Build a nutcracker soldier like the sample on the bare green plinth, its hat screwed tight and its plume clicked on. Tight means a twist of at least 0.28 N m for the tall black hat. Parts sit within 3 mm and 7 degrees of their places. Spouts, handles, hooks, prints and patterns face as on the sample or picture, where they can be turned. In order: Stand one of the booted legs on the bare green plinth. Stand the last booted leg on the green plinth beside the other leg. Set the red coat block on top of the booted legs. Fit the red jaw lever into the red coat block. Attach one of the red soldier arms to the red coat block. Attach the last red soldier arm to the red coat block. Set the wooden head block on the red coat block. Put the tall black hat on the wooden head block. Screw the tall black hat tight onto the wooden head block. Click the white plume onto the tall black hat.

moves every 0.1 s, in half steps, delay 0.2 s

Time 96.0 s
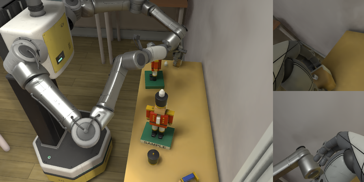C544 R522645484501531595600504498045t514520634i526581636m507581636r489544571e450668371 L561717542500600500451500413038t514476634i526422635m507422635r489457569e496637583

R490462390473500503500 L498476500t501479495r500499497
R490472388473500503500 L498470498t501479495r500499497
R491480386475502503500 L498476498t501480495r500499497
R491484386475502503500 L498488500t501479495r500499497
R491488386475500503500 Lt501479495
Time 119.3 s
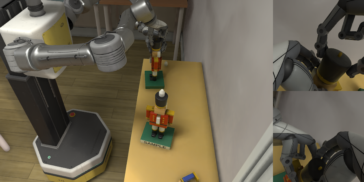C544 R522655504499600500586501552043t514521634i526580635m507580635r489547560e474603405 L523671506503555416400500497037t514476634i526423635m507423635r489454560e461626624

R498498500498614500500t500507499i499496500m500497500r500499501 Lt503460485
R498498500498598500500t500503500i500498500m500499500r500500501 Lt503460485
R496496499498572500500t500499500i500501500m500501500r500501500 Lt503460485
R496498499496524499500r500501499 Lt503460485
R496498499498474500500t500499500i500501500e499496485 Lt503460485
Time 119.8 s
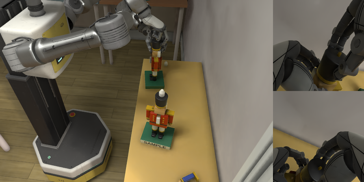C544 R523655504500600501593501463043t514521634i526580636m507580635r489546561e476597428 L523671506503554416400500497037t514476634i526423635m507423635r489454560e461626624

R496498497500432500500t500499500m500500499 Lt503460484
R497498495500404500500t500497500i500502500m500502500 Lt503460485
R496498497500390498500t499496500i500503500m500504500e496526399 Lt503460485
R496498497502384498500i500503500 Lt503460485
R496498497502384500500m500501500r500499501 Lt503460485
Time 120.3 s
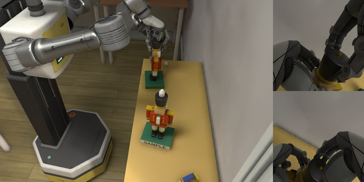C544 R522655504500600500599500484048t513518634i526582636m507583635r489547560e476598421 L523671506503555416400500497037t514476634i526423635m506423635r489454560e461626624

R498496498502386500500r500497506 Lt503460485
R498496498502390500500i499501500r500497507 Lt503460485
R498496498502394500500r500498507 Lt503460485
R498496498502396500500t500501500r500499505 Lt503460485
R498498498502396500500r500500504 Lt503460485
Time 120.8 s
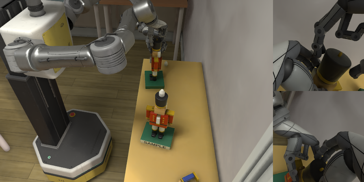C544 R522655504500600499564501577054t513515634i526585636m507585635r489544565e474605402 L523671506503555416400500497037t514476634i526423635m506423635r489454560e461626624

R498498498502394502500 Lt503460485
R496498499502388502500r500500501 Lt503460485
R496498501500386502500t501503500i500497500m500498501 Lt503460485
R496498499500384502500t501505500i500495500m500496501e512500649 Lt503460485
R494498499500406502500t501505500i500495500m500495500 Lt503460485
